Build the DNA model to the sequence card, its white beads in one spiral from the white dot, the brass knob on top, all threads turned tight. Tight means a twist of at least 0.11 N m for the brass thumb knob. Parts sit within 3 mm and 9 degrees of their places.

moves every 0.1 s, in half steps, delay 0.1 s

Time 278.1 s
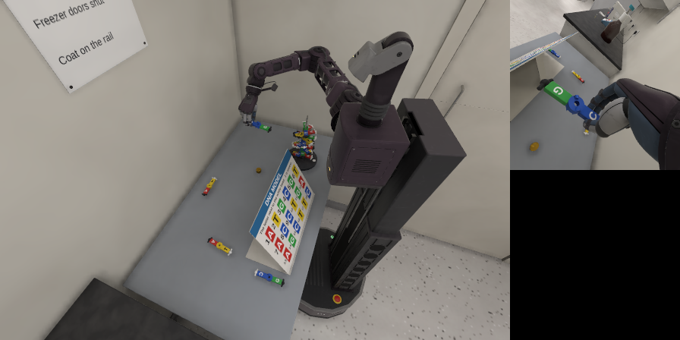C549 R490658453499600500452500412014t513525604i519551605m506551605r492535547l482535543e561615497

B499500493
B497500480
B494500465
B492500452
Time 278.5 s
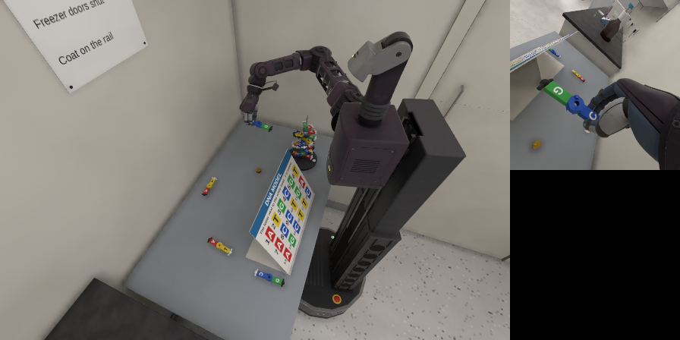C549 R492658455500600500450500413014t513525604i519551605m506551605r492535547l482535543e565615497

B491500441
B490500433
B489500429
B489501427
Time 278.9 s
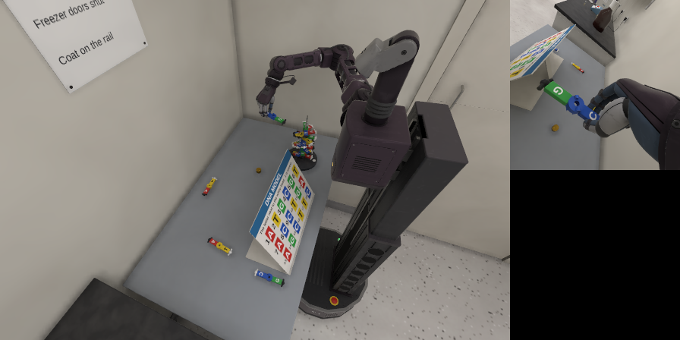C549 R511658469499600500436500423014t513525604i519551605m506551605r492535547l482535543e589615499

R500498496t503517494m499492497r499501500 B489501426
B489500431
B490500440
B492500451
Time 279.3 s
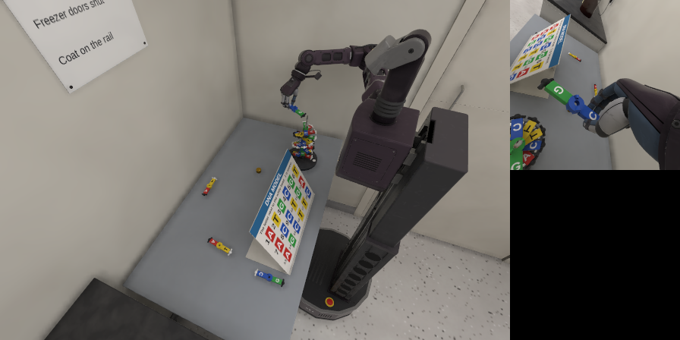C549 R537658482499600500421500439014t513525604i519551605m505551605r491536547l482535543e619615494

B494500462
B497500477
hold
hold
